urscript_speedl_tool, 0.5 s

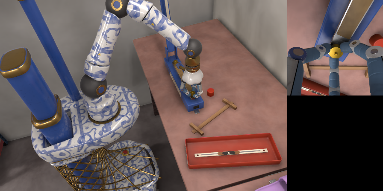R 112 803 776, 0 100 0, 99 0 12, 18, tips 0 -16 145, 17 8 143, -14 6 145. Camera 1662, -10 71 70, 99 15 0

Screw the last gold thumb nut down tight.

speedl(in_tool([0.000, -0.002, 0.000, 0.00, 0.02, 0.21]), a=5)
rq_move(255)
set_thumb([0.000, 0.004, 0.001])
set_index([-0.006, -0.007, -0.005])
set_middle([0.012, 0.019, 0.005])
